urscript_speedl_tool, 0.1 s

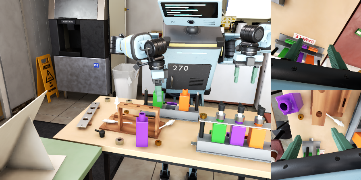R 100 371 959, 9 100 1, 0 -1 100, 74. L 493 326 1027, 0 100 0, 99 0 -12, 62. Base. Camera 576, 0 34 94, 100 0 0

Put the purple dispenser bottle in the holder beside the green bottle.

speedl(in_tool([0.162, -0.137, 0.008, 0.00, 0.17, 0.00]), a=5) # right
rq_move(85) # right
speedl(in_tool([0.000, 0.000, 0.000, 0.00, 0.00, 0.00]), a=5) # left
rq_move(112) # left
set_base([0.000, 0.000, 0.00])
